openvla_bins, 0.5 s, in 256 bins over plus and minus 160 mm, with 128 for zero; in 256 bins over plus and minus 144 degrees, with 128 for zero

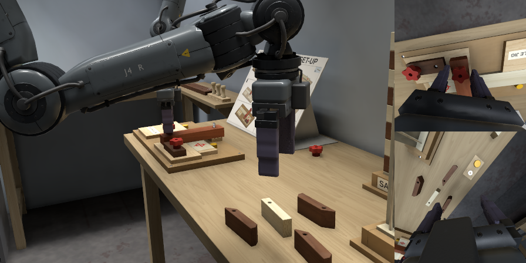R 124 38 671, 6 96 27, -41 27 -87, 94. L -88 -16 1340, 6 96 27, -1 -27 96, 49. Base. Camera 1222, -6 -96 -27

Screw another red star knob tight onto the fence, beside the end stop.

128 128 128 128 128 128 255 129 128 127 126 100 120 25 128 128 128
